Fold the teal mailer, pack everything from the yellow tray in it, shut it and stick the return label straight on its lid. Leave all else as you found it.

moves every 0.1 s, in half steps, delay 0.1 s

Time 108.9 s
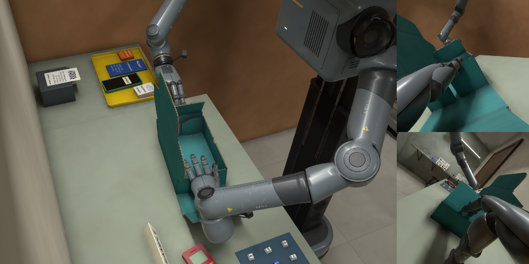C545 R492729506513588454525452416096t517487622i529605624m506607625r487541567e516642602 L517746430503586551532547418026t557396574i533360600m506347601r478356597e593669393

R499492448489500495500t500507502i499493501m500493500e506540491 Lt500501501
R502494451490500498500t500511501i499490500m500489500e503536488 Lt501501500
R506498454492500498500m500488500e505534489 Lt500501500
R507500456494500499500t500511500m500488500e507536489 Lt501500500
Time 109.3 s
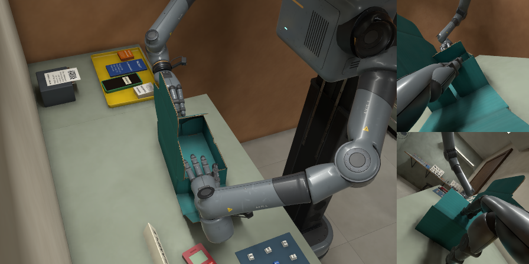C545 R493726496516583446524444421081t517497624i528592627m506596625r487541567e517651599 L517746430503586551532547418027t557397574i533360600m506347601r478356597e593669393

R507502458496502499500t499510500i500496499m500488500e507534489 Lt499500500
R506502462500502500500t499511500i499491499m500489500e504526491 Lt500500501
R505502466508500502500t500511499i499490499m500495500e497512489 Lt501501500
R503506474521500505500t500499500i500497500m500499501 Lt501500500r500502503
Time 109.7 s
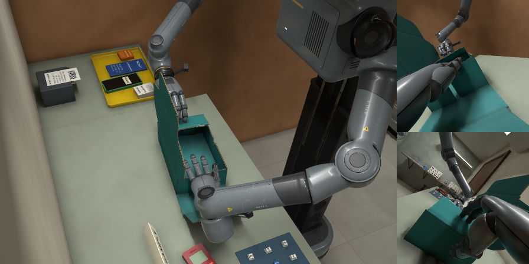C545 R495726488516582445523442422058t517509624i527585625m506581624r487541567e519658597 L517746430503586551532547418027t557396574i533360600m506347601r478356597e593669393

R501510482531500508500t501509499i500497500m500494499r500500499 Lt501501500
R500510485535500509500t501522497i499491500m500487498r500500497 L503516497t500500501
R500510485537500509500t503536492i499484498m500481495 L503512497t501501500
R499514489538500512500t502528493i499485498m500486497r500500497 L502510499t501500500
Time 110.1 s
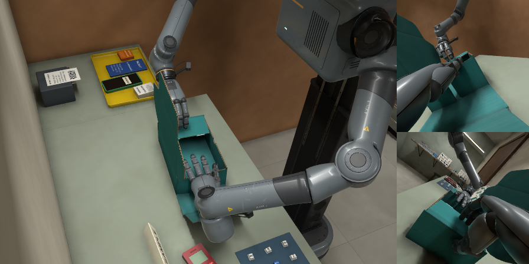C545 R495728485511593464527463411039t517521623i526577625m506576624r487541565e512651594 L517746430503586551532547418027t557397574i533360600m506347601r478355597e594669392

R501516488536500511500t499491501i500504500m500505501r500500502 L502508499
R502518486535500509500t499483502i501510501m500510503e458448448 L502504499
R503522488537500509500t499484503i501507502m500507504 L502502499i500500499
R499522496536500511500t500495501i500501501m500501502 L500502498t500501500
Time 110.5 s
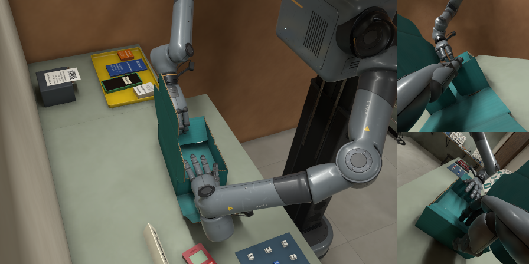C545 R495732484504599490529490405043t517518623i526577624m506578625r487541566e503639585 L518746430504586550533547418027t559397574i533360600m506347601r478357599e594669392

R497518503534502511500t500505500i500501500m500501500 Lt501500500
R495514511525502508500t500509500i500501500m500500499 Lt499500500i501496495r500501501
R493508513515500506500t500510500i500501500
R495496511515500506500t500503499i500497499m500497499 Lt498499500
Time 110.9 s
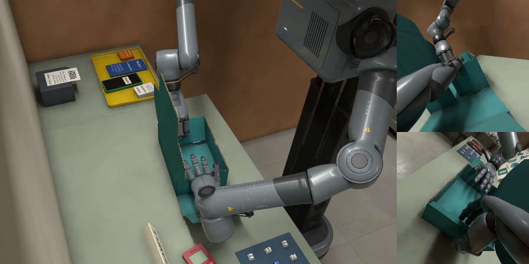C545 R495735485497599511528512405042t517521624i526579625m506579625r487541566e499636577 L518745430504586550533546418027t559397574i533361602m506347601r478357599e594668392

R498488508517500504500t500504499i500495499m500495499r500500499
R499488504512500503500t500503499i499493499m500493499 Lr500499500
Rr500500498
Lr500499499
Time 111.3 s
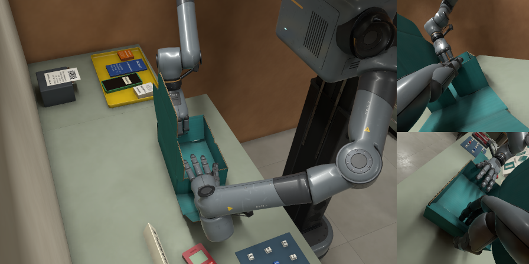C545 R494732486494598520528521406034t517526623i526575624m506577625r487541565e498634575 L518745430504586550533546418027t558397574i533360600m506347601r478355597e594668392

Rt500502500m500495499 Lr500501501
Ri500497500r500500499
Rt500502500i500497500 Lt500501500
Ri500496500m500495500 Lt500501500r500499499
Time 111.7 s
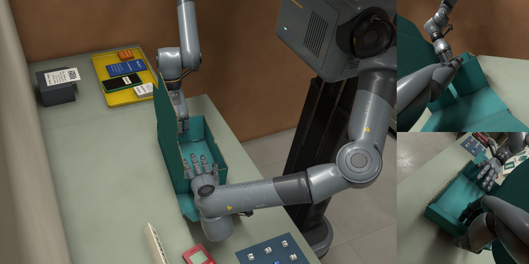C545 R494732487494598520528521406030t517528623i526574624m506575624r487541564e498634575 L517745430504586550533546418026t558397574i533360600m506347601r478356598e594668392

Rt500502499m500495499 Lt501500500
Lt500499500
Rt500502500i500496500 Lt499499500r500500499
Rt500501500m500496499 Lt499500500
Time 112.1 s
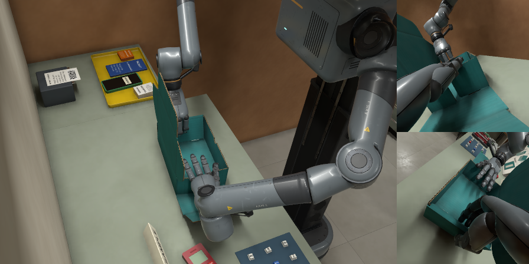C545 R494732487494598521528522406026t517530622i526572625m506573624r487541564e498634575 L518745430504586550533546418027t559397574i533360600m506347601r478354596e594668392

Lt501501500
Rt500501500i500496499m500496500 Lt500500501r500501500
Rt500501500 Lr500499498
Lt499499500
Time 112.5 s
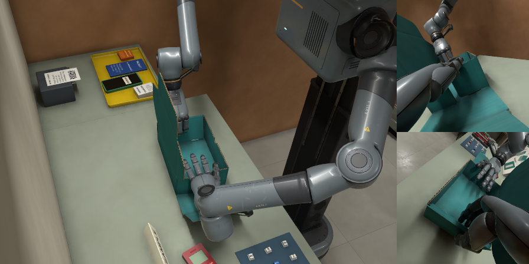C545 R494732487494598521528522406024t517531622i526571625m506571624r487541564e498634575 L517745430504586550533546418027t559397574i533360600m506347601r478357598e594668392

Rt500501500m500496499
Rt500501500i500497500 Lr500498497
Rt500501500 Lt501500500r500499496
Rt500501500
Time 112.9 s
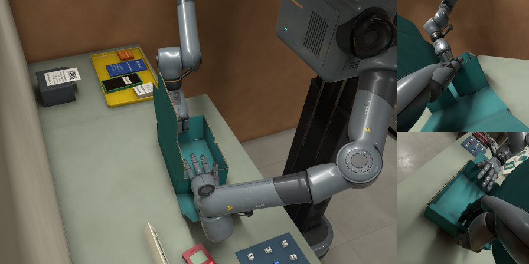C545 R494732487494598521528522406022t517532622i526570625m506571625r487541564e498634575 L517745430504586550533546418027t559397574i533360600m506347601r478356598e594668392

Ri500496499m500496499 Lr500499496
R499502504489500495500t500502499 Lt499500500r500499496
R499502506479500493500 Lr500500499
R499502506473500493500t500504499 Lt498500500r500501501
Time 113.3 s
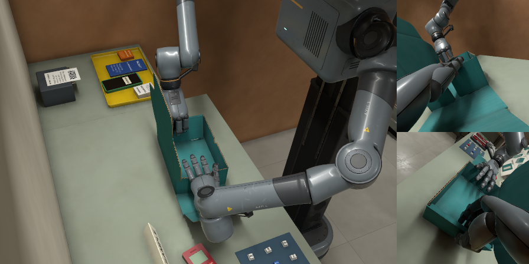C545 R494733487496599515528516405020t517532622i525568624m506569624r487541564e498634576 L518746430505586550534546418027t559397574i533360600m506347601r478355593e594668392

R499500506473500493500t500504499m500497499 Lr500501503
R499500506473500491500t501505499i500496499m500496499r500500499 Lt498499500
R499502506473500491500t501506499 Lt502500500r500501503
R499502506473500493500t501506499i500495499m500495499
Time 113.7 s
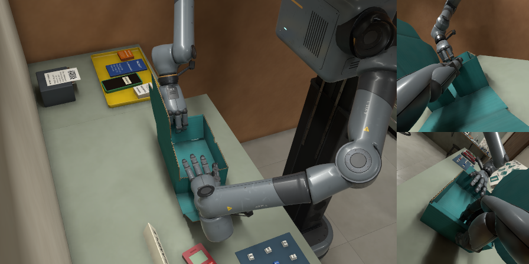C545 R494733487502600496529495404018t517533622i525568624m506568624r487541563e501635583 L517745430505586550534546418027t558397574i533360600m506347601r478355594e594668392

R499502506473500491500t501507498 Lt499500500r500501503
R497502503473500491500t501508498i500494499m500494498r500500499 Lr500502503
R498504501475500492500t501509497m500494498
R498502500484500496500t501510497i500494499m500494498 Lt498499501
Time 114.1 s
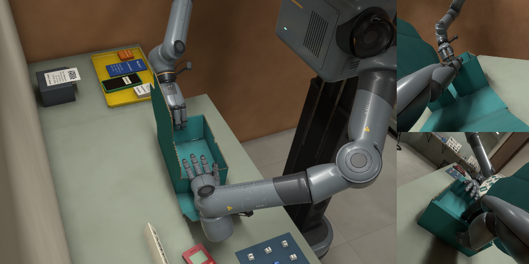C545 R494733488507597476528475407015t517535622i525566624m506566624r487541562e506642590 L518745430504586550533546418027t557397574i533360600m506347601r478355596e594668392

Rt501511497i500494499m500494498
Ri500493499m500494498
Rt502512496i499493498m500493497r500501499 Lt500499500r500501502
Rt502512496i499492498m500492498
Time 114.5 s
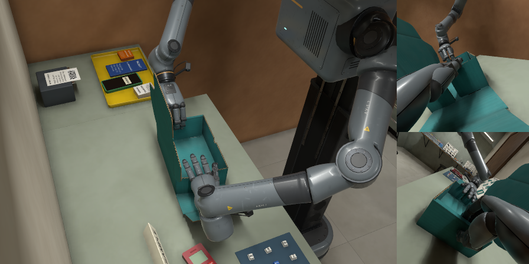C545 R494733488508596472528471408009t517538621i525563624m506564623r487541562e509646592 L518745430504586550533546418026t557396574i533360600m506347601r478356597e594668392

R500500498499500498500t502513495m500492497 Lt501500500
R500502502493500496500t502515495i499492498r500500499 Lt495498500r500501501
R499502504488500497500t502516494i499491497m500492496 Lr500502501
R499502504488502497500t502517494m500491497 Lt496498500
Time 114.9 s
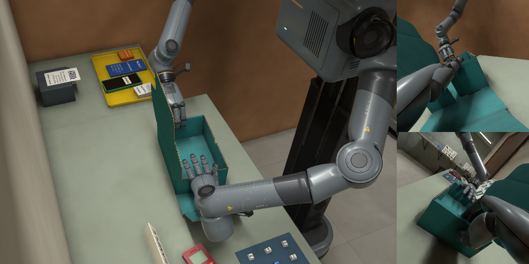C545 R494733488510594468527467410008t517539621i525563624m506563624r487542561e510647592 L518745430504586550533546418027t558397574i533360600m506347601r478356597e594668392

R499502504490500498500t503517493i499489496m500489496 Lr500501500
R498500501492500498500t503518493i499488496r500500499 Lt499500500r500501501
R498500500t503519493i499487496m500488495 Lr500501502
R500500500498500500500t503520492m500487495 Lt502501500
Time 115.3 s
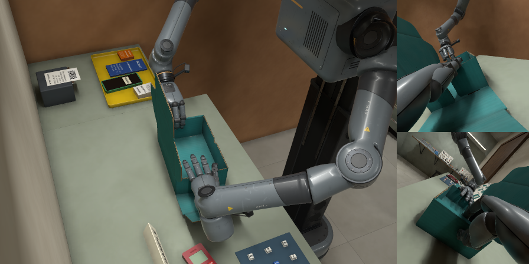C545 R494733488511592463526461412006t517540621i525562624m506562624r487541560e512651594 L518746430504586550533546418026t556396574i533360600m506347601r478357598e594668392

Lt503502500
Rt503521491i499486495m500487494 Lr500499500
Rt504521490m500486493r500501499 Lt502501500
Rt504522489 Lt502501500
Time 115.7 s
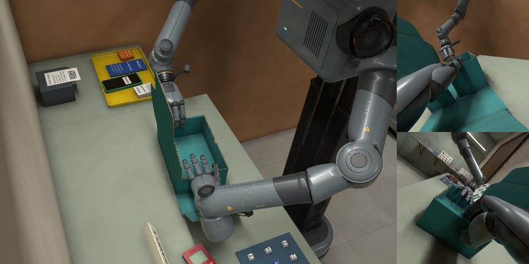C545 R494733488511592462526461412004t517541621i525562624m506562624r487541559e513652594 L517745430504586550533546418027t557397574i533360600m506347601r478355597e594668392

Rt504523488i499485494m500485492 Lt501500500r501500500
R502500499 Li500500499r500501501
R504498499t504524488i499484494m500484492r500500499
Rt504525487e498492501 Lt498499500r500500499
Lt501500500i501496495r500501500
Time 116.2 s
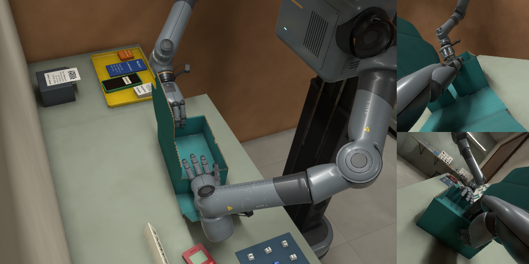C545 R494733488511592462526461412004t517541621i525561624m506562624r487542558e513651594 L517745430504586550533546418027t559397574i533361602m506347601r478355596e594668392

Rt505527486i499483493m500483491 Lt501500500r501502502
Lt501500500
R500502500502500500500i499482493r500500499 Lt499500500r500501501
R500506498512500503500t504523489i499484494m500485493 Lr501502502
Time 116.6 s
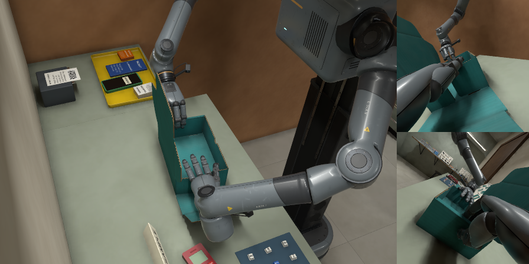C545 R495733488511592462526461412004t517541621i525561624m506561624r487542558e512651594 L518746430504586550533546418027t560397574i533360601m506347601r478356596e594668392

R501510496519500505500t504520491i499486495m500486494 Lr501502502
R501516494525500506500t503518492i499487495m500488494r500501499 Lt499499500r501502503
R501520494527500507500t503517493i499488496 Lr501502503
R501524494525500506500t503516493i499489496m500489495
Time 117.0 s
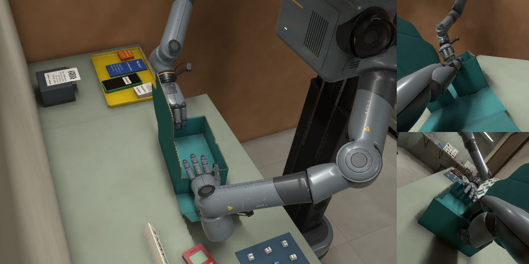C545 R495733488507596474528473408003t517541621i525561624m506561624r486542557e508644591 L518745430504586550533546418027t558397574i533360600m506347601r478357598e594668392

R501530496525500506500m500490496e468464457 Lr500500501
R503534497528502505500i499490497m500491497 Lr500499499
R503538497528502505500t502516494
R503538497528500505500 Lr501500500
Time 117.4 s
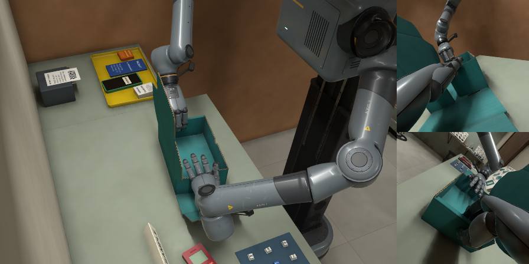C545 R495735488502600492528492404004t517540621i525560624m506560623r486543556e501635582 L518745431504586550533546418026t558397574i533360600m506347601r478356597e594668392

R502540499526500504500i499492497
hold
Rm500494498 Lr500499498
Lr500499498
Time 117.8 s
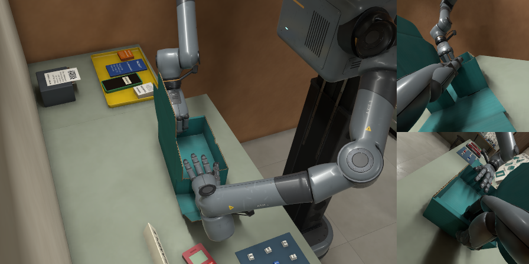C545 R495736487496600506529506404004t517537622i525558623m506558622r486543555e498632576 L518745430504586550533546418026t558396574i533360600m506347601r478356598e594668392

R499532504
hold
Lr500498497
Lr500498496
Lr500498496
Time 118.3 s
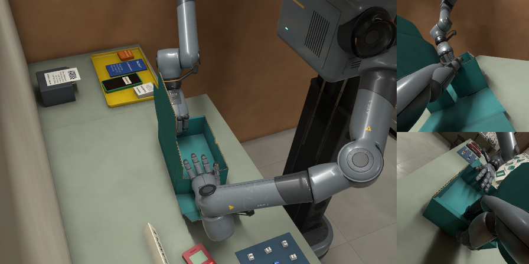C545 R495736487496600506529507404004t517537622i525558623m506558622r486543554e498632576 L518745430504586550533546418026t558396574i533360600m506347601r478357599e594668392

R499530504505502495500t504526489i499491497m500492497r500500502 L493498494500500500500r500498495
R500524500509502496500t505535481i499486494m500487494 L485474488498500508500r500497494
R500516498511502497500 L481448477495502511500r500496493e512468476
R500510498t506536481i499485494m500486494 L497432456498502501500r500499500e516454469
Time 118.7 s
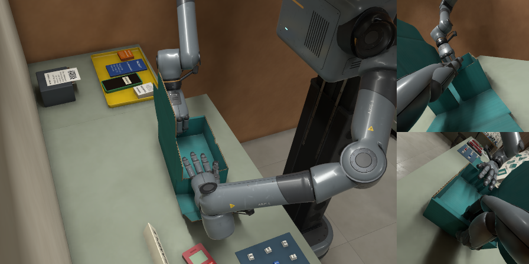C545 R495736487496600509528510405003t517537622i524557622m506557622r486543555e498632576 L516741429501587549531546417026t558396574i533360600m506347601r478355595e595667391

R500504498 L517430440498500491500r500501503e522448469
R500498498500498498500t506536480 L534444432488498491500
R500494498500494498500m500486493 L545458429477496494500
R502494500500492500500 L558470434470494496500r500501501
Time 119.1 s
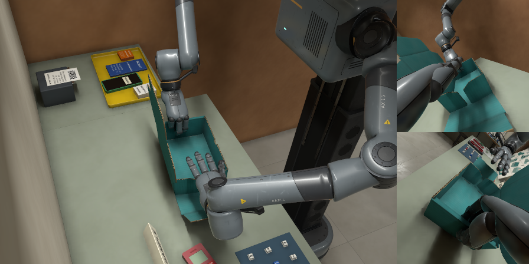C545 R495736486497599510529511405003t517538622i525558623m506558622r486543556e498631575 L521728415504591542533539414026t558396574i533360600m506347601r478355596e601656384

R501498502502490500500 L567474441466494497500
R501500502502488500500 L571480448464492497500
R500502500500488500500e495494488 L567482447464494497500e560420491
R500508500 L557482440466498495500
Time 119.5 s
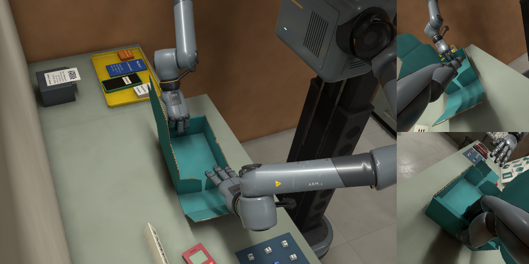C545 R495735487496599510536511408003t517538622i525558623m506557622r486543556e497630574 L536723402504598517539514409026t558396574i533360600m506347601r478356597e617641379

R500510500t505535481i499483493 L544478433466502497500
R500512500 L540480432464504497500
R500512500 L534482440468504496500
R500512502 L517490465
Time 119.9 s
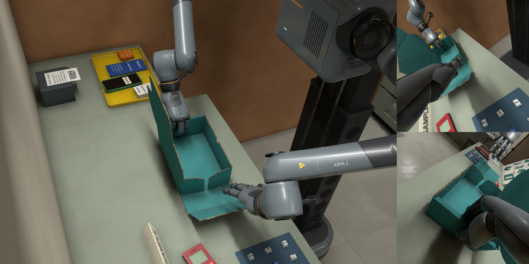C545 R495736487496599510538511408003t517538622i525558623m506557622r486543556e497630572 L546718386506599490538489408026t558396574i533360600m506347601r478356597e626627379

L503498488494500499500
hold
R500512502
hold
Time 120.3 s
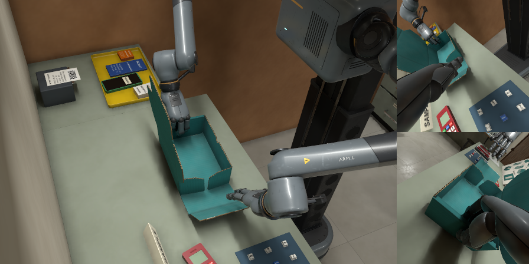C545 R495736487495599510538511408003t517538622i525558623m506557622r486543556e497630573 L548717384507599485538484409026t558396574i533360600m506347601r478356597e627624379

hold
L500500500
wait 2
Li500497496
Lt506504502i500500499m500501501
Lt520521513i499509508m500509508r502514512
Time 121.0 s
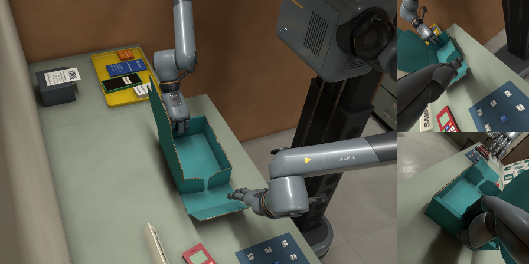C545 R495736487495599510538511408003t517538622i525558623m506557622r486543556e497630572 L548717384507599485538484409026t558396574i533360600m506347601r478356597e628624379

Lt520550532i497522518m500524518r505554523
Lt497578544i497525517m500534520r508593500
Lt453592539i497523513m500533515r507588462
Lt443569522m500523507r504552452
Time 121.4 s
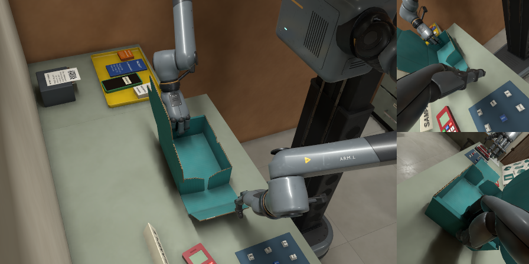C545 R495736487495599510538511408003t517538622i525558623m506557622r486543556e497630572 L548717384507599485538484409057t574454611i530385620m506375620r485429614e628624379

Lt453543504m500513502
Lt478520497
Lt491509497r500500494
L491524496500502500500
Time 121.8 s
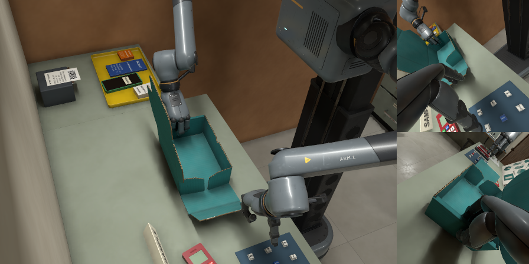C545 R495736487495599510538511408003t517538622i525558623m506557622r486543556e497630572 L548717384507599485538484409096t520511623i529396624m506393624r487460571e628624379

L484558492502506500500
L480578489502506499500
L478582488500506498500
L478570498500506500500
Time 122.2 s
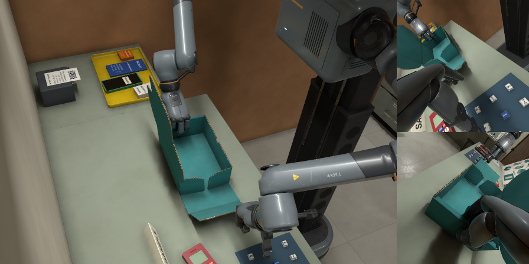C545 R495736487495599510538511408003t517538622i525558623m506557622r486543556e497630572 L545729382507599486534485407096t518513622i529396624m506393624r487460567e623632378

L481556512e475532502
L481534526498502501500
L482512537
L483502541
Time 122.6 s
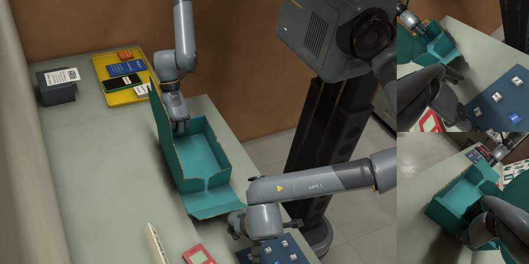C545 R495736487495599510538511408003t517538622i525558623m506557622r486543556e497630573 L541740386507599486532484406096t518513622i529396624m506393624r487460567e617641379

L483502541
L483502541
L483502543
L482502537
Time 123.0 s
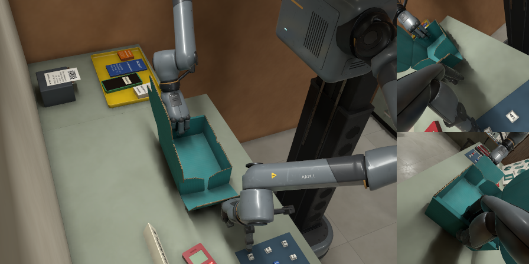C545 R495736487495599510538511408003t517538622i525558623m506557622r486543556e497630573 L537740395506599485532484407096t518513622i529396624m506393624r487460567e615643379

L482500530
Rt505534481i499483492 L483494525504500501500
L486490523512500503500m500499500
L489486520519500507500
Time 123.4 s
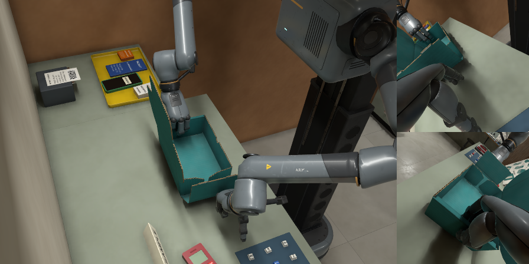C545 R495736487495599510538511408003t517538622i525558623m506557622r486543556e497630573 L534739401506599488532487406096t518513622i529396624m506394625r487460567e613644379

L491484518525500508500
L489482518527500509500
L488484522527500509500m500498500
L488488524523500506500
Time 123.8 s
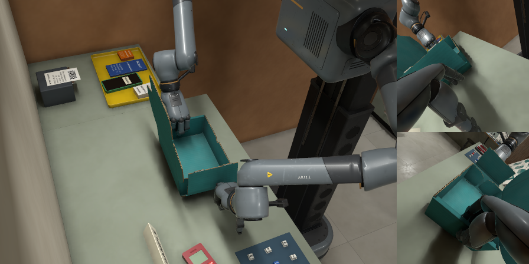C545 R495736487495599510538511408003t517538622i525558623m506557622r486543556e497630572 L532735406499600506532506405096t518513622i529396624m506394625r487460567e614646379

L488492524519500505500m500497499
L491496518514500503500m500497499
hold
R500512502 Lm500497499
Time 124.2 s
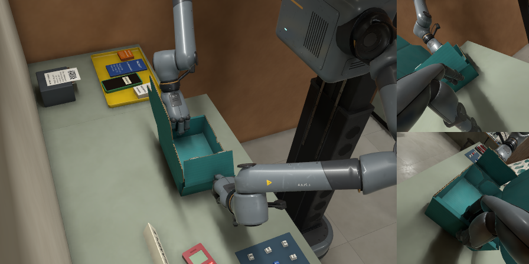C545 R495736486495599510538511408003t517538622i525558623m506557622r486543556e497630573 L530733411495598518532518407096t518513622i529395624m506394625r487460567e615649380

hold
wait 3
L496500501502500500500
L484496498515500506500e489510503
L472490495529500509500
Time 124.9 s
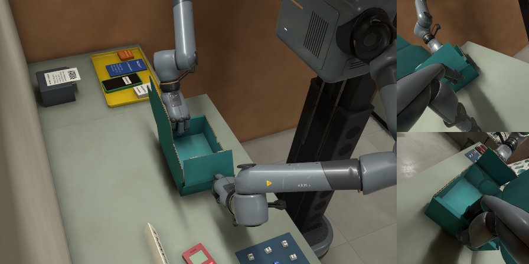C545 R495736486495599510538511408003t517538622i525558623m506557622r486543556e497630572 L530733411495598518532519407096t518513622i529396624m506393624r487460567e614649380

L471486501534500511500
L476486512534500511500t499499500i500499500m500499500
L475486525529500509500t499500500
L471486534521500507500t499493502i500503501m500503500
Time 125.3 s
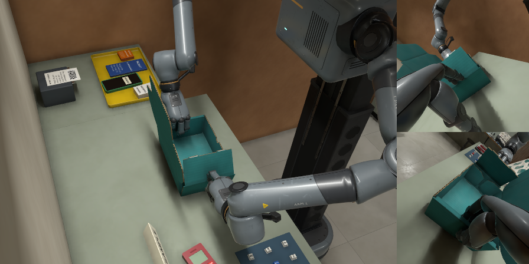C545 R495736486495599510538511408003t517538622i525558623m506557622r486543556e497630572 L525730413488590541529543414096t517512622i529395624m506393624r487460567e611656383

L469488540515500506500i500505501m500505500
L473490543512500503500t500491501i499509501m500508500
L477492542510500502500t500493500i499511500m500511500e486512507
L481496541508500502500t500493500i499510500m500512500e488508505
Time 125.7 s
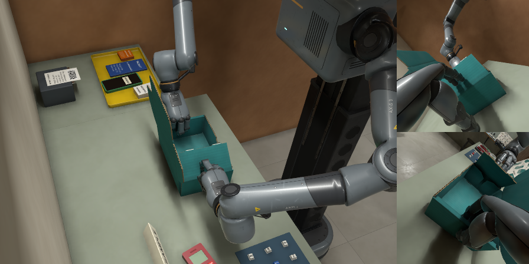C545 R495736486495599510538511408003t517538622i525558623m506557622r486543556e497630572 L519727422484584552527555421089t517506624i528401625m506399624r487460567e608661385

L482498539506500501500t500490500i499510500m500512500e490510506
L482498537506500501500t500487500i499511500m500512500e490510506
L483500533500500500500t500488500i499510500m500510501
L487502528492500498500t500495500i500503500m500505501
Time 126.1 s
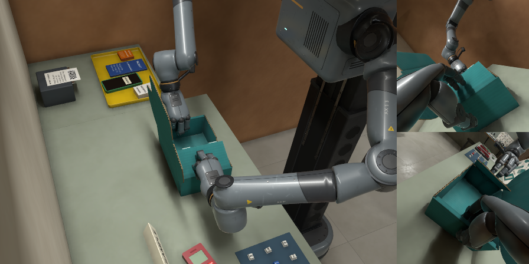C545 R495736486495599510538511408003t517538622i525558623m506557622r486543556e497630572 L515726430482581557526559424064t517494624i527414625m506414624r487460567e605663386

L491506520481500493500t500496500i500504500m500503501
L495510513470500488500t500497500m500501500
L497510512466500489500t500495499i500504499m500503499r500500499
L498510510464500489500t501485498i499508499m500508498r500500497
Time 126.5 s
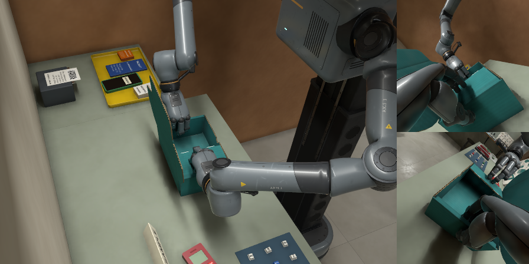C545 R495736486495599510538511408003t517538622i525558623m506557622r486543556e497630572 L513727435486588545528547417050t517487624i527420625m506421625r487460567e603660385

L496514507464500487500t500499500i500499500m500499500r500500499
L496518507464500487500i500500501m500499501e471462493
L496520507466500489500i500497500r500500502e466464495
L495522505466500489500t500498501i500503500r500500501
